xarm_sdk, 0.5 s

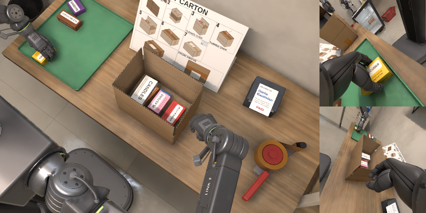R 414 -345 273, 0 0 -100, 42 91 0, 12, tips 13 27 104, 18 52 105, 3 52 105, -10 52 102, -23 54 92. L 363 382 22, 0 0 -100, -2 100 0, 55, tips 13 -5 104, 18 -73 106, 3 -73 105, -10 -71 102, -23 -73 92. Base. Camera 137 -428 1182, 28 23 -93, 63 -78 0
right.set_servo_cartesian([414.1, -345.3, 273.2, 179.8, -0.1, 154.9])
right.set_gripper_position(127)
right.move_thumb(12.5, 27.1, 104.4)
right.move_index(17.7, 51.8, 105.4)
right.move_middle(3.3, 51.7, 105.0)
right.move_ring(-10.3, 52.2, 102.3)
right.move_little(-23.1, 53.8, 91.8)
left.set_servo_cartesian([362.9, 382.1, 21.9, -179.8, 0.2, -179.1])
left.set_gripper_position(585)
left.move_thumb(12.6, -5.2, 104.4)
left.move_index(17.6, -73.4, 105.7)
left.move_middle(3.4, -73.2, 105.2)
left.move_ring(-10.2, -70.6, 102.3)
left.move_little(-22.8, -72.6, 92.4)
base.move(0.0, 0.0, 0.0)

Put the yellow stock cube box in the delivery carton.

right.set_servo_cartesian([414.2, -345.2, 273.3, 179.8, -0.1, 154.9])
right.move_thumb(13.0, 26.7, 104.4)
right.move_index(18.0, 52.2, 105.9)
right.move_little(-23.0, 53.8, 91.8)
left.set_servo_cartesian([364.1, 382.7, 37.2, -179.8, 0.1, -178.6])
left.set_gripper_position(372)
left.move_thumb(14.0, -25.8, 102.8)
left.move_index(17.6, -61.4, 104.6)
left.move_middle(3.4, -65.5, 104.5)
left.move_ring(-10.3, -67.5, 102.3)
left.move_little(-22.7, -73.3, 91.7)
base.move(0.0, -0.2, 0.0)
